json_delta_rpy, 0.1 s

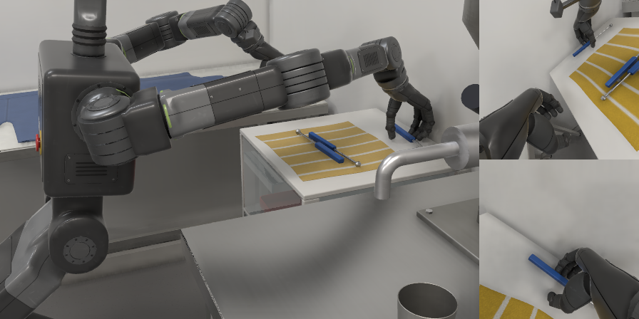R 729 -83 231, -6 7 -100, 100 -1 -6, 39, tips 15 20 124, 21 74 125, 4 73 125, -13 74 122, -27 75 109. L 507 146 288, -1 0 -100, -100 9 1, 40, tips 15 -20 124, 21 -74 126, 4 -74 125, -12 -75 122, -28 -77 109. Base. Camera -33 -1168 749, 29 87 -41, 94 -33 -3

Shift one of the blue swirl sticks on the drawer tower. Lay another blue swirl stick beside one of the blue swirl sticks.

{"right": {"position": {"x": -0.4, "y": 1.7, "z": 0.1}, "rotation": {"roll": -0.1, "pitch": -0.2, "yaw": 0.0}, "grip": 0.33, "thumb": {"thumb_x": 0.1, "thumb_y": 1.2, "thumb_z": 0.0}, "index": {"index_x": 0.0, "index_y": -1.6, "index_z": 0.1}, "middle": {"middle_x": 0.0, "middle_y": -1.3, "middle_z": 0.0}, "ring": {"ring_x": 0.0, "ring_y": -1.3, "ring_z": 0.0}, "little": {"little_x": 0.0, "little_y": -1.5, "little_z": 0.0}}, "left": {"position": {"x": -0.4, "y": 0.1, "z": 0.2}}}
